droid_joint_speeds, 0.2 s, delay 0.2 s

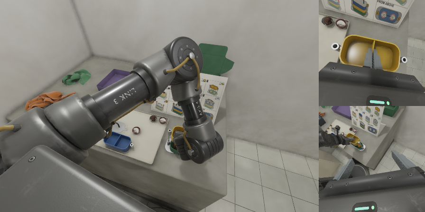R joints 110 81 -80 136 -63 17 -73, 433 -313 426, 45 55 -71, 77 -63 0, 110. L joints 99 -17 -136 115 -75 -38 55, 489 59 136, 65 8 -76, 12 -99 0, 2. Torso joints 834. Base. Camera 122 34 710, 62 29 -73, 43 -90 0

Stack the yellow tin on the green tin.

[-0.04, 0.01, 0.03, 0.01, 0.00, 0.00, -0.01, 0.00, -0.37, 0.06, -0.05, -0.28, -0.04, -0.23, -0.17, 1.00, 0.003, 0.000, 0.000, 0.00]
